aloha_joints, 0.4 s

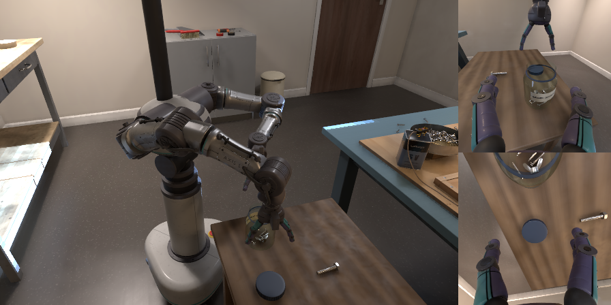R joints 123 15 15 53 -22 -71 -33, 450 -239 775, 2 0 -100, 82 58 1, 83, tips 0 -49 96, 8 49 97, -8 49 97. L joints 82 30 81 114 -2 27 -8, 365 -80 778, 50 -84 -21, -86 -50 -5, 83, tips 0 50 96, 8 -49 97, -8 -49 97. Torso joints 107. Camera 605 -685 1293, -42 74 -53, 87 49 -2
[1.429, 0.515, 1.417, 1.993, -0.029, 0.466, -0.144, 1.00, 0.000, 0.050, 0.096, 0.008, -0.049, 0.097, -0.008, -0.049, 0.097, 2.141, 0.261, 0.259, 0.932, -0.381, -1.235, -0.570, 1.00, 0.000, -0.049, 0.096, 0.008, 0.049, 0.097, -0.008, 0.049, 0.097, 0.107]

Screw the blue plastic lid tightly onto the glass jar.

[1.152, 0.407, 1.508, 1.776, -0.265, 0.336, -0.117, 1.00, 0.000, 0.050, 0.096, 0.008, -0.049, 0.097, -0.008, -0.049, 0.097, 1.905, 0.317, 0.372, 0.693, -0.485, -1.230, -1.251, 1.00, 0.000, -0.050, 0.096, 0.008, 0.048, 0.097, -0.008, 0.048, 0.097, 0.107]
